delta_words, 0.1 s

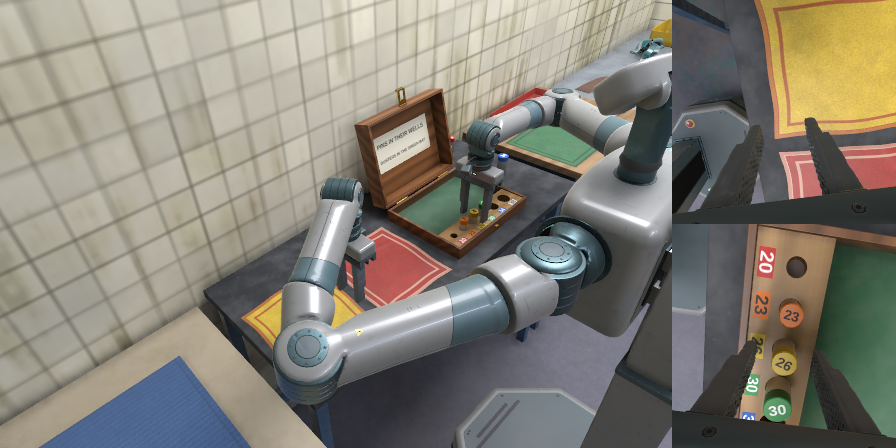R 345 866 1134, 0 100 0, -67 0 75, 60. L -27 772 754, 1 100 0, -67 0 74, 46. Base. Camera 933, -5 61 79, 100 8 0

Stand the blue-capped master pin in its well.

R right 1 up 9 away 1 L right 0 B500500500
